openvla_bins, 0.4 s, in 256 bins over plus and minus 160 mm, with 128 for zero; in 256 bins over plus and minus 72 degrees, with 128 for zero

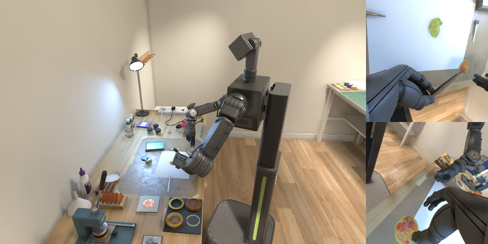R 69 144 1602, 3 89 46, -6 46 -89, 52, tips 13 7 105, 20 71 106, 5 71 105, -8 34 56, -18 33 50. L 67 232 1437, 67 -27 69, 24 -80 -55, 0, tips 12 -34 104, 20 -47 105, 5 -46 105, -8 -35 48, -18 -34 43. Base. Camera 1693, -3 -89 -46

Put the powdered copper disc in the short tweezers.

128 134 132 128 128 128 164 128 128 128 128 128 128 128 128 128 128 128 128 128 128 128 128 128 128 128 128 128 0 126 132 130 128 126 129 128 127 129 127 127 128 128 127 127 128 128 128
